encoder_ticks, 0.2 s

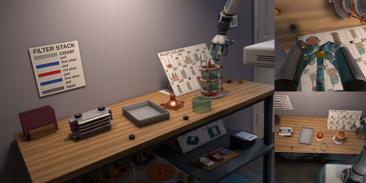R joints 20 42 92 18 43 -63, 649 -157 187, 15 17 -97, 84 49 21, 16, tips 0 -16 145, 15 -5 145, 9 13 145, -9 13 145, -15 -5 146. Torso joints 797. Base. Camera -537 1117 515, 84 -46 -28, -51 -85 -12
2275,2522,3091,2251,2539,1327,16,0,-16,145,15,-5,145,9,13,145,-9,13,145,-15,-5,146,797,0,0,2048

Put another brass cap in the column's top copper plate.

2256,2488,3125,2232,2540,1336,2,0,-1,135,-7,3,130,-5,-5,130,3,-6,130,9,1,129,797,0,0,2048
